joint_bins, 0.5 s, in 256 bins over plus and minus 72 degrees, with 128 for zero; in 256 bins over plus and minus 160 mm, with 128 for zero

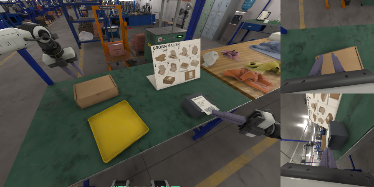R joints 88 88 -133 84 16 69 -43, 408 -372 79, 48 87 -13, -9 -10 -99, 1. L joints 104 49 -103 67 -86 73 43, 639 387 145, 32 0 -95, 39 -91 13, 37. Torso joints 333. Base. Head 0 46. Camera 151 0 483, 70 0 -72, 0 -100 0

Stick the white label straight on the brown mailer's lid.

131 135 136 132 124 132 137 0 128 128 128 128 128 128 128 73 128 128 128 128 128 128
